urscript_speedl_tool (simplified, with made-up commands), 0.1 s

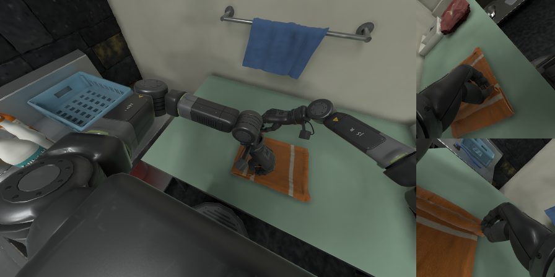R 238 508 379, -16 98 9, -85 -18 49, 0, tips 17 48 120, 21 60 126, 4 55 124, -13 52 122, -27 54 110. L 165 509 193, -14 99 5, -91 -15 38, 0, tips 19 -44 122, 21 -60 126, 4 -57 125, -13 -52 122, -27 -53 109. Base. Head 26 54. Camera 576, -1 83 55, 100 2 0

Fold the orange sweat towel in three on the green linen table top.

right: speedl(in_tool([-0.009, -0.087, 0.049, -0.18, -0.03, -0.01]), a=5)
right: rq_move(254)
right: set_thumb([0.000, 0.000, 0.000])
right: set_index([0.000, 0.000, 0.000])
right: set_middle([0.000, 0.000, 0.000])
right: set_ring([0.000, 0.000, 0.000])
right: set_little([0.000, 0.000, 0.000])
left: speedl(in_tool([0.005, -0.084, 0.053, -0.13, 0.00, 0.00]), a=5)
left: rq_move(255)
left: set_thumb([0.000, 0.000, 0.000])
left: set_index([0.000, 0.000, 0.000])
left: set_middle([0.000, 0.000, 0.000])
left: set_ring([0.000, 0.000, 0.000])
left: set_little([0.000, 0.000, 0.000])
set_base([0.000, 0.000, 0.00])
set_head([0.00, 0.00])
